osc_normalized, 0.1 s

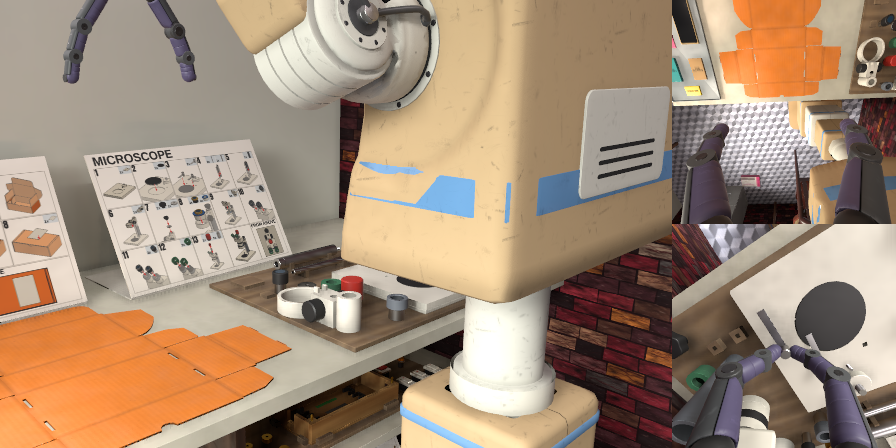R 391 -391 70, -1 1 -100, 51 86 0, 7, tips 0 -11 146, 0 13 147. L 351 289 438, 0 0 -100, 0 -100 0, 126, tips 0 75 146, 0 -74 147. Base. Camera -399 668 452, 70 -67 -24, -69 -73 1

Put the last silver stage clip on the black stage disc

[0.075, 0.119, 0.014, 0.007, 0.014, 0.013, 1.00, 0.000, 0.000, 0.000, 0.000, 0.000, 0.000, 0.000, 0.000, 0.000, 0.000, 0.000, 0.000, -1.00, 0.000, 0.000, 0.000, 0.000, 0.000, 0.000, 0.000, 0.000, 0.000]
